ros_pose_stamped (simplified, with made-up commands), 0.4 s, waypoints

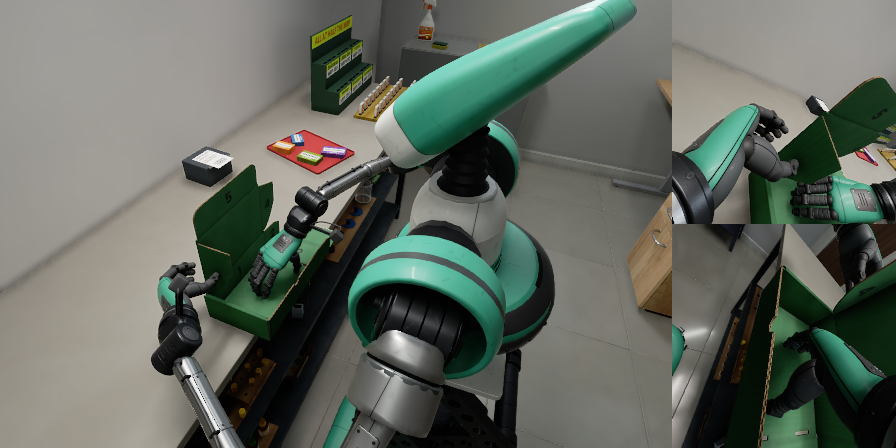R 393 -19 865, 12 -3 -99, 31 95 1, 96, tips 16 -8 123, 21 100 125, 4 106 125, -12 106 122, -28 104 102. L 489 126 994, 2 -94 -33, -100 -2 0, 45, tips 15 -16 124, 21 -76 125, 4 -77 125, -13 -76 122, -27 -80 110. Base. Camera 27 545 1594, 28 -72 -63, -92 -39 3
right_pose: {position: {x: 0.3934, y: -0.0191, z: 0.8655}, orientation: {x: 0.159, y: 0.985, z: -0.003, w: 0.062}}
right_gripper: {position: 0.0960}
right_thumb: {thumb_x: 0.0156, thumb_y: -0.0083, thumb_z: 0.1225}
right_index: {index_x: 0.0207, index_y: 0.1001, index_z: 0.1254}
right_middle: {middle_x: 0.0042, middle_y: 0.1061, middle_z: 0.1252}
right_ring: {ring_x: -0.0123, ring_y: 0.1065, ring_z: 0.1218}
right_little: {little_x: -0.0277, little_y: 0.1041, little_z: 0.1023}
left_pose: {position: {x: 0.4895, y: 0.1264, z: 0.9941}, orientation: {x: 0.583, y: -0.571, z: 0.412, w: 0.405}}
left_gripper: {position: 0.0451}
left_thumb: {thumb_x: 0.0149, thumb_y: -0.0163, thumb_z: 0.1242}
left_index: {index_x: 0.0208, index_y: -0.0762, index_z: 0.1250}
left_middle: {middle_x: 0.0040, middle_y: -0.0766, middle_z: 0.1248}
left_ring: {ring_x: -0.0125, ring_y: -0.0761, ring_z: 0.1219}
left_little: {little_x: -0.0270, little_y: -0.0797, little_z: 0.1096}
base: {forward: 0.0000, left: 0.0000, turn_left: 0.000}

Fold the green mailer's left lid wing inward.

right_pose: {position: {x: 0.3927, y: -0.0227, z: 0.8559}, orientation: {x: 0.159, y: 0.985, z: -0.022, w: 0.057}}
right_gripper: {position: 0.0818}
right_thumb: {thumb_x: 0.0155, thumb_y: -0.0075, thumb_z: 0.1227}
right_index: {index_x: 0.0225, index_y: 0.0911, index_z: 0.1273}
right_middle: {middle_x: 0.0042, middle_y: 0.1065, middle_z: 0.1253}
right_ring: {ring_x: -0.0123, ring_y: 0.1066, ring_z: 0.1218}
right_little: {little_x: -0.0276, little_y: 0.1043, little_z: 0.1024}
left_pose: {position: {x: 0.4983, y: 0.1021, z: 0.9946}, orientation: {x: 0.574, y: -0.581, z: 0.405, w: 0.411}}
left_gripper: {position: 0.0367}
left_thumb: {thumb_x: 0.0150, thumb_y: -0.0173, thumb_z: 0.1241}
left_index: {index_x: 0.0208, index_y: -0.0697, index_z: 0.1250}
left_middle: {middle_x: 0.0040, middle_y: -0.0707, middle_z: 0.1248}
left_ring: {ring_x: -0.0125, ring_y: -0.0675, ring_z: 0.1219}
left_little: {little_x: -0.0270, little_y: -0.0753, little_z: 0.1096}
